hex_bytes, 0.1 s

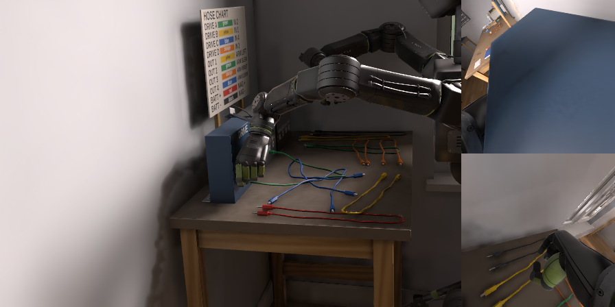R 344 379 2009, -9 97 22, 91 -1 41, 9, tips 17 30 106, 18 64 108, 6 44 74, -10 41 66, -22 39 60. L 5 465 1409, -10 99 10, 37 -6 93, 1, tips 19 -35 105, 19 -56 108, 6 -45 62, -10 -43 56, -22 -42 51. Base. Camera 504, -2 26 97, 100 7 0

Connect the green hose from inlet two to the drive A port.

800800800800800800E8E8008008008008008008008008008008008008008008008008008008058147F5FFF7F484A8277EC7B6830800800800800800800800800800800800800
